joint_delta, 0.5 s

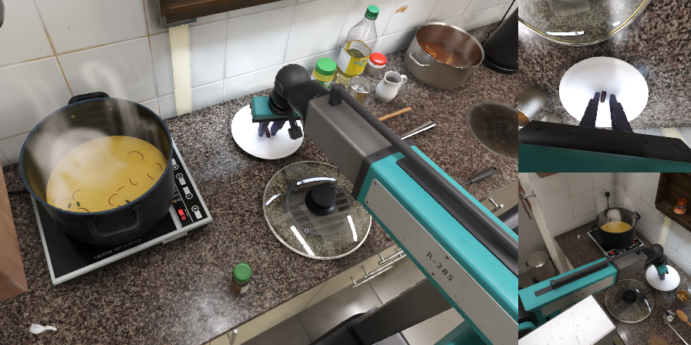R joints 92 81 143 -6 -64 20, -2 -731 22, -10 -29 -95, 94 -34 0, 24. Torso joints 687. Camera 434 -224 807, -37 -42 -83, -85 51 12

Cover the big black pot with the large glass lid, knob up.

R510546475531421540540
